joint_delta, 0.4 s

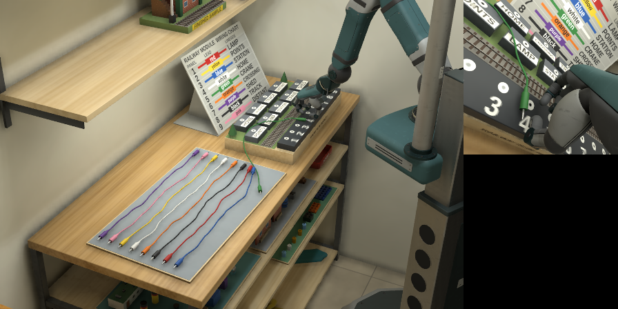R joints -10 35 129 -23 -11, 523 90 896, 5 -10 -99, 95 32 2, 11, tips 17 29 107, 18 65 108, 7 43 74. Torso joints 697. Base. Camera -1200 1541 2102, 71 -47 -52, -55 -84 0

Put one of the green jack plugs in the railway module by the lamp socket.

R502500528434723499t500500500i500500500m500499500 B500500500
